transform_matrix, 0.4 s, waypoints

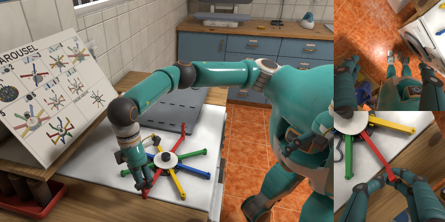R 645 -150 63, -7 12 -99, -5 99 12, 0, tips 0 -7 144, 12 12 147, -12 -2 142. L 346 136 206, 0 0 -100, 0 -100 0, 126, tips 0 75 145, 12 -74 147, -12 -74 147. Base. Camera 807 272 589, -43 -73 -54, -86 51 -1
right matrix: -0.996 -0.050 -0.073 0.645 -0.059 0.991 0.120 -0.150 0.067 0.124 -0.990 0.063; gripper: 0.000; thumb: 0.000 -0.007 0.144; index: 0.012 0.012 0.147; middle: -0.012 -0.002 0.142
left matrix: 1.000 0.001 0.000 0.346 0.001 -1.000 -0.001 0.136 0.000 0.001 -1.000 0.206; gripper: 0.126; thumb: 0.000 0.075 0.145; index: 0.012 -0.074 0.147; middle: -0.012 -0.074 0.147
base: 0.000 0.000 0.000

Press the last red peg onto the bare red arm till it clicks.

right matrix: -0.996 -0.050 -0.073 0.645 -0.059 0.991 0.119 -0.149 0.067 0.123 -0.990 0.048; thumb: 0.000 0.010 0.135; index: 0.012 -0.013 0.133; middle: -0.012 -0.010 0.137
